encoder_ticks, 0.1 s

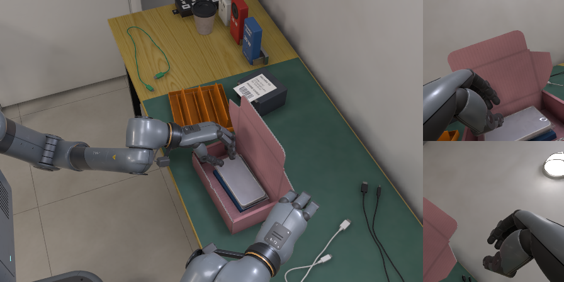R joints 32 51 -14 110 62 -33 7, 688 -166 1026, 57 47 -67, 57 36 74, 22, tips 17 27 123, 25 66 125, 6 66 124, -14 66 121. L joints 19 18 -27 116 -10 -64 57, 632 89 885, 50 -28 -82, -87 -20 -45, 16, tips 17 -30 123, 25 -62 124, 6 -63 124, -14 -65 121. Torso joints 520. Base. Camera 402 -571 1861, 17 58 -79, 96 -28 0
2407,2631,1884,3301,2752,1670,2124,22,17,27,123,25,66,125,6,66,124,-14,66,121,2260,2253,1738,3364,1938,1321,2701,16,17,-30,123,25,-62,124,6,-63,124,-14,-65,121,520,0,0,2048

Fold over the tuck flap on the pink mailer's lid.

2436,2575,1855,3313,2603,1614,2233,22,17,27,123,25,66,125,6,67,124,-15,66,121,2190,2297,1816,3412,2041,1442,2684,16,17,-30,123,25,-63,125,6,-63,124,-15,-65,121,520,0,0,2048
